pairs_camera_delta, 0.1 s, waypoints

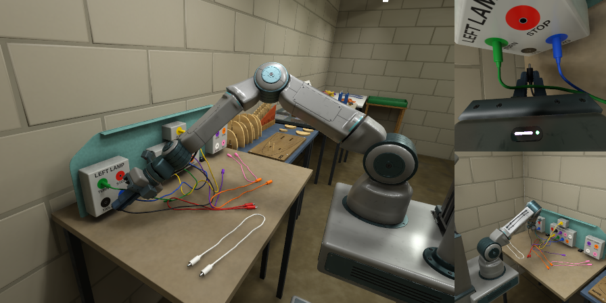R -316 157 714, -75 66 -1, 35 41 84, 12. Base. Camera 492, 4 -93 -37

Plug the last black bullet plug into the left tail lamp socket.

position x=-2 y=+0 z=+2 rotation rx=+0.6 ry=-0.1 rz=-0.2 grip=-11 | base forward=+0 left=+0 turn_left=+0.0
